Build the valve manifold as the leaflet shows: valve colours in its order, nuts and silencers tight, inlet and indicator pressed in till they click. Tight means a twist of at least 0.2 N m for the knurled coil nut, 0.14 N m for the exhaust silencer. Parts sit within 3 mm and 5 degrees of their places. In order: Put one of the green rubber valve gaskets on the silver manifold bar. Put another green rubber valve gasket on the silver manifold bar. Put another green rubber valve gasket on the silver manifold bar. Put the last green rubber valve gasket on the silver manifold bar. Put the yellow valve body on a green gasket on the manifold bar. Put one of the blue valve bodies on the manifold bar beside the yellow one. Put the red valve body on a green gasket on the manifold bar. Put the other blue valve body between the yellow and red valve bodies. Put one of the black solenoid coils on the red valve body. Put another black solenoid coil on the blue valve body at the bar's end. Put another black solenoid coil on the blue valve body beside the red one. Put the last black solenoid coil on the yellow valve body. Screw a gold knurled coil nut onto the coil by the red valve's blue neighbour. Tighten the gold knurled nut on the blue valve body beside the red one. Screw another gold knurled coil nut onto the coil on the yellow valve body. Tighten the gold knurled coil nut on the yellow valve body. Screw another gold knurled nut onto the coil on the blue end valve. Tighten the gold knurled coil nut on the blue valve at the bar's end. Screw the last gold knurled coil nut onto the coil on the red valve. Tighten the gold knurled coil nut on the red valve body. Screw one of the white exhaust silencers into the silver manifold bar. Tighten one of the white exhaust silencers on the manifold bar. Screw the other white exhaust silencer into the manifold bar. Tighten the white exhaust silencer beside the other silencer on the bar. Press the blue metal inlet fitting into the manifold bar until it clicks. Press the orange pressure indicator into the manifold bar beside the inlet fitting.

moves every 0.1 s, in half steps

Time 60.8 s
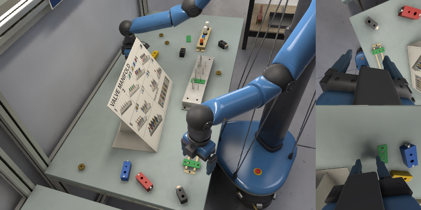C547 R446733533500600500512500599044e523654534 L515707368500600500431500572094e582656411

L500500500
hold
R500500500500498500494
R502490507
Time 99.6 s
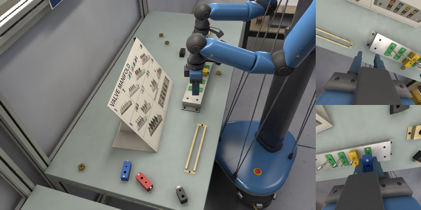C547 R533713521500600500531500595028e608665545 L520707454500600500507500600038e597667442

R500512500
R502512501
R502518501
R500526500
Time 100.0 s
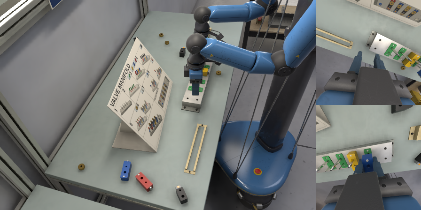C547 R533717521500600500531500595028e609665545 L520707454500600500507500600038e597667442

R500534500
R500538500
R501536498
R501532498
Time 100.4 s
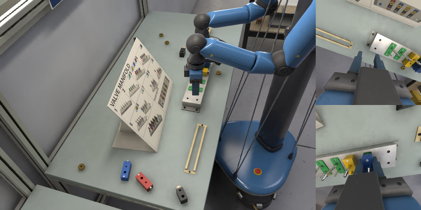C547 R533725521500600500531500595028e609665545 L520707454500600500507500600038e597667442

R500524500
R500514500
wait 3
R500500500500500500510
hold
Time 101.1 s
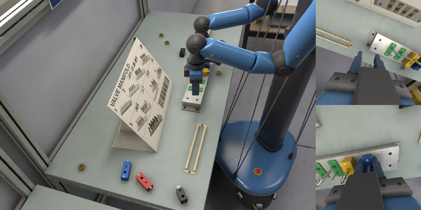C547 R533728521500600500531500595028e609665545 L520707454500600500507500600038e597667442

hold
hold
hold
hold
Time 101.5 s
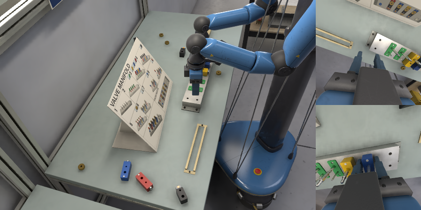C547 R533728520500600500531500595038e609665545 L520707454500600500507500600038e597667442

R500492500
R500480500
R502460501
R503436500
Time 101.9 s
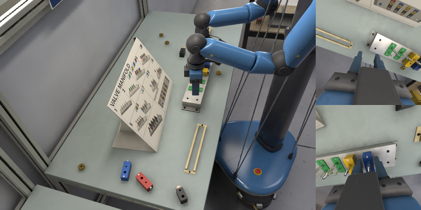C547 R533722521500600500531500595038e609665545 L520707454500600500507500600038e597667442

R501426498
R500432500
R500448500
R500466500
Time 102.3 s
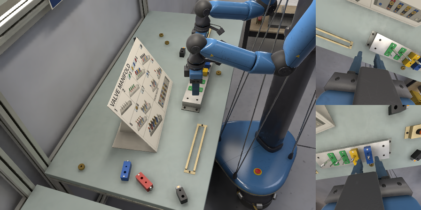C547 R533709521499600500531500595038e608665545 L520707454500600500507500600038e597667442

R500482500
R500492500
hold
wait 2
B500502494
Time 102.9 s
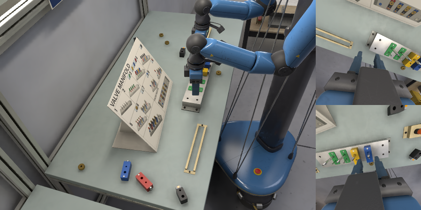C547 R533707521500600500531500595038e608666545 L520707454500600500507500600038e597667442

B502506484
R500500500 B503510473
B504513463
B505516452
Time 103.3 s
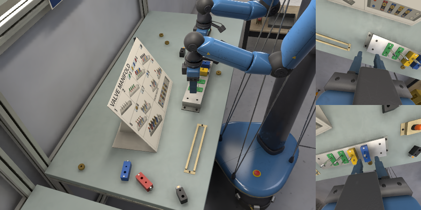C547 R536707523500600500538500593038e612666541 L518707458500600500515500599038e594667440

B507519444
B508521436
B508523430
B509524426
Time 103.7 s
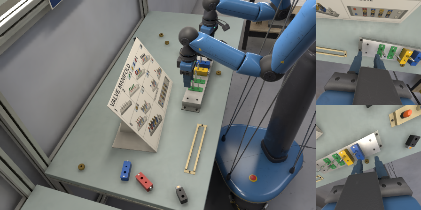C547 R542707528500600500552500585038e622666532 L514707466500600500531500595038e584667436

B509525424
B510525423
B509525424
B509524427
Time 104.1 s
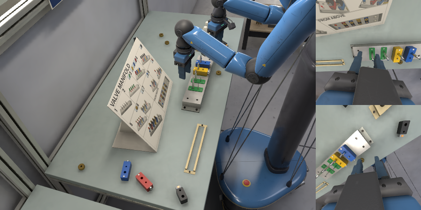C547 R553707533500600500571500571038e631666519 L511707480500600500552500586038e572667434

B508523431
B508521437
B506518445
B505515454
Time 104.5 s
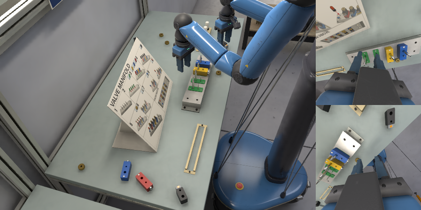C547 R563707535500600500585500553038e636666506 L510707493500600500569500572038e562667434

B504512464
B503509474
B501505486
hold
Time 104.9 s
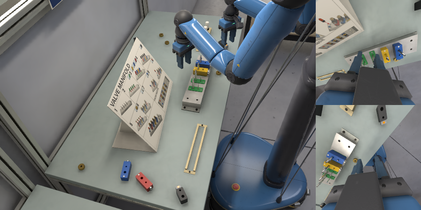C547 R567707536500600500589500546038e637666500 L511707497500600500575500566038e557667435

hold
L494502482500500500507
L483506458
L473512426
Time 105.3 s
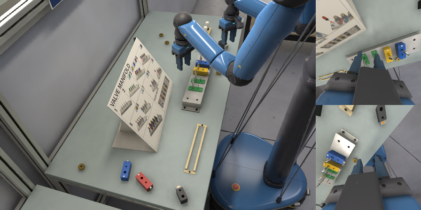C547 R568707536500600500589500546038e637666500 L510707495500600500575500566038e558668432

L464514400
L460516389
L458516387
L459516390
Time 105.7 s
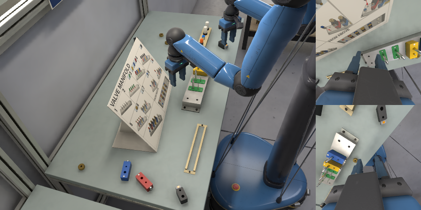C547 R567707536500600500589500546038e637666500 L501711470500600501575499566045e562670422

L459518390
L457518389
L457516389
L457516389499498502500
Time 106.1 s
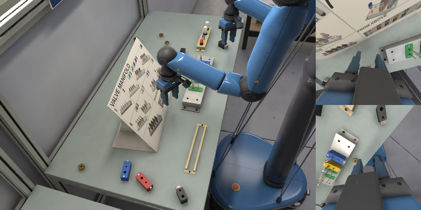C547 R568707536500600500589500546038e637666500 L492714446500600501575499566045e565671416

L458518387
L458518387
L457516389497500500500
L457516389
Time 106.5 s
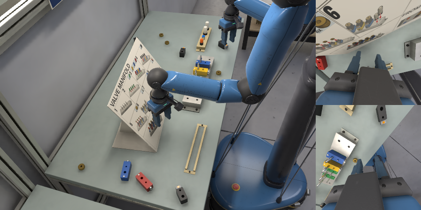C547 R568707536500600500589500546038e637666500 L483718421500600501575499567045e562671414

L456516388
L457516386
L457516386
L456516388
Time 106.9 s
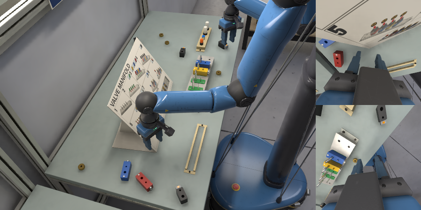C547 R567707536500600500589500546038e637666500 L474722396500600501575499567045e553669409

L456516390
L461514397
L465512408
L474506434
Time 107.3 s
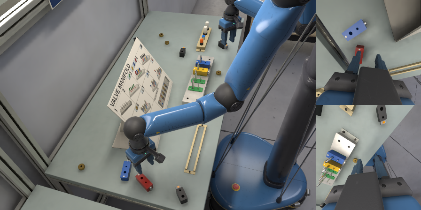C547 R567707536500600500589500546038e637666500 L466726374500600501575499567045e541664401

L484502460
L491500482
hold
hold
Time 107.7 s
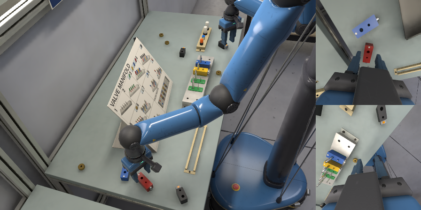C547 R567707536500600500589500546038e637666500 L464726368500600500575500567045e538663398

L500500500500498500500
hold
hold
hold
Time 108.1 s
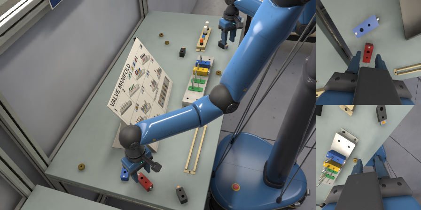C547 R567707536500600500589500546038e637666500 L464726368500600500574500567045e538663398

hold
L500498503
hold
hold
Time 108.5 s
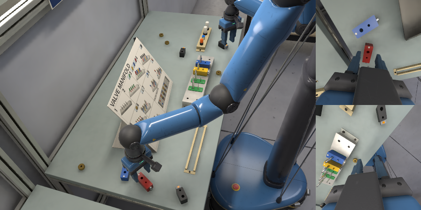C547 R567707536500600500589500546038e637666500 L464726369500600500574500567045e538663398

hold
L498514499
L497530500
L499544502
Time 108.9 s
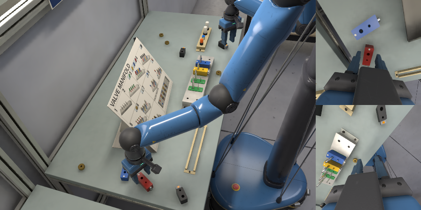C547 R568707536500600500589500546038e637666500 L463731369500600500574500567045e537662398

L500548500
L500536500
L500522500499500502460
L500510500499500502460
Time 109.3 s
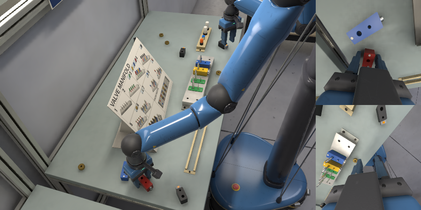C547 R567707536500600500589500546038e637666500 L463738369500600500574500567045e536662398

L500502500500500500460
L500498500500500500460
L500500500500500500472
hold
L500496500
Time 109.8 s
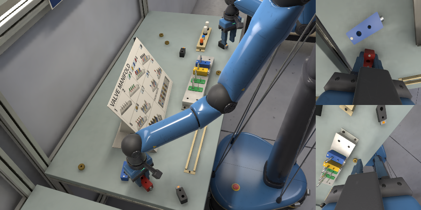C547 R568707536500600500589500546038e637666500 L463738369500600500574500567028e536662398

L502486504
L507472514500498500500
L522460542500494500500
L538454570500490500500
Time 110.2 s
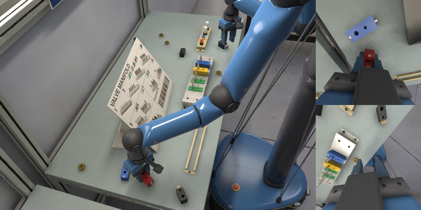C547 R567707536500600500589500546038e637666500 L465733373500600500573500569028e540664401

L548456589500488500500
L552462598500488500500
L553468602501486498500
L553470602501486498500
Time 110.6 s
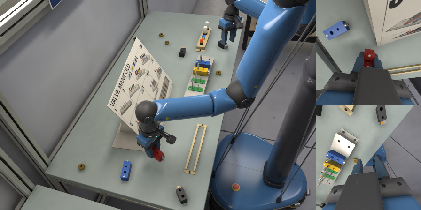C547 R568707536500600500589500546038e637666501 L475725391499600499567501574028e555669409

L553472602501486498500
L552474603501486498500
L552474603503486500500
L553474602503486500500
